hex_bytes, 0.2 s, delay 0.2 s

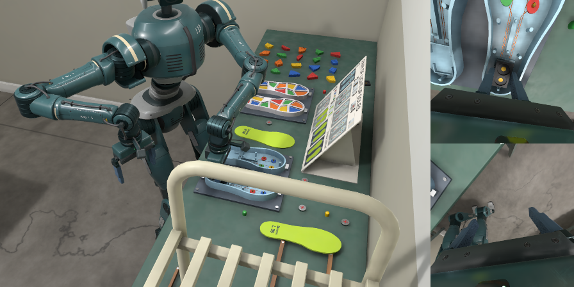R -268 878 910, -1 100 1, -73 0 -68, 110. L -8 969 971, 0 100 0, -32 0 -95, 33. Base. Camera 1850, -2 65 76, 100 2 0

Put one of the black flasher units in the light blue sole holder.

8008008008008008000007FF7FF815800800800BDB800800800
